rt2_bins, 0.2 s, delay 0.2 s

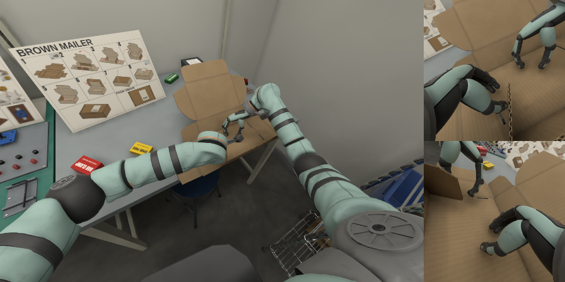R 531 -307 819, -30 15 -94, 56 82 -5, 30, tips 13 18 104, 18 61 105, 3 61 105. L 474 -209 835, 1 -46 -89, -98 -18 8, 27, tips 12 -19 104, 18 -59 106, 4 -59 105. Base. Head -22 40. Camera 172 -32 1297, 57 -29 -77, -37 -93 7

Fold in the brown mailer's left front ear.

0 128 128 128 128 128 128 125 128 128 128 128 128 128 128 128 128 122 121 126 130 130 128 174 128 128 128 128 128 128 128 128 128 128 128 128 128 128
